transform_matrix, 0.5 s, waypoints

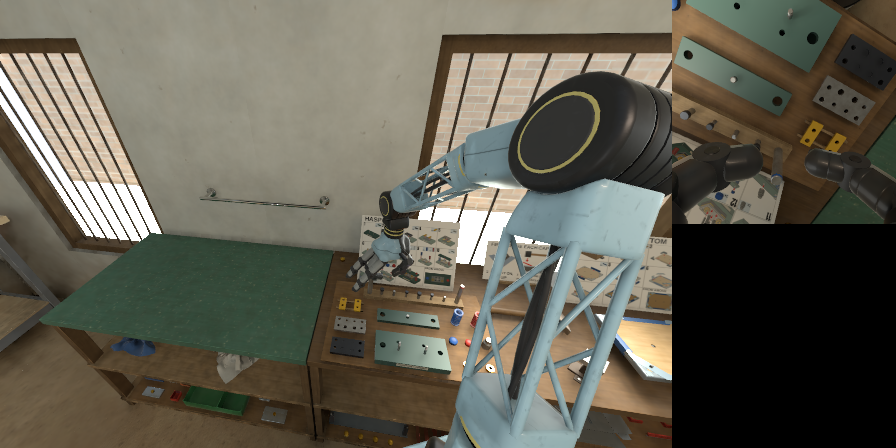R 605 -117 243, -1 0 -100, -8 100 0, 32, tips 0 -29 158, 30 124 157, 0 27 160, -30 124 157. Base. Head -12 33. Camera 28 184 871, 82 -17 -55, -21 -98 0
matrix: -0.997 -0.080 -0.008 0.605 -0.080 0.997 0.000 -0.117 0.008 0.001 -1.000 0.243; gripper: 0.032; thumb: 0.000 -0.029 0.158; index: 0.030 0.124 0.157; middle: 0.000 0.027 0.160; ring: -0.030 0.124 0.157
base: 0.000 0.000 0.000
head: -0.212 0.585

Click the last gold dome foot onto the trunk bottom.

matrix: -0.997 -0.080 -0.007 0.605 -0.080 0.997 -0.002 -0.116 0.007 -0.001 -1.000 0.244
base: 0.022 -0.001 -0.129
